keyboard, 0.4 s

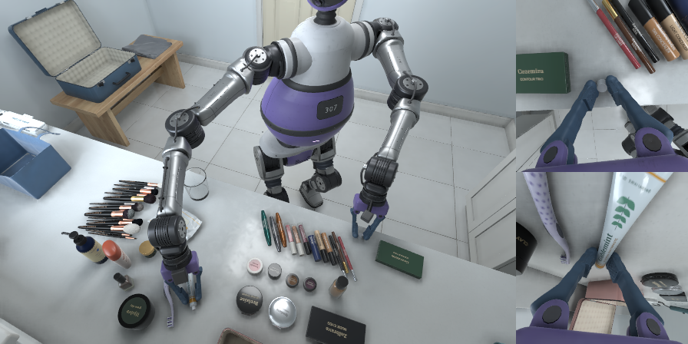R -197 753 187, 14 88 -46, 96 -1 28, 17. L 290 749 358, -9 91 -40, -97 0 24, 15. Camera 771, -2 78 62, 100 3 0

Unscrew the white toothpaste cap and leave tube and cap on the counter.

R> z20 L> d1 f1 z17
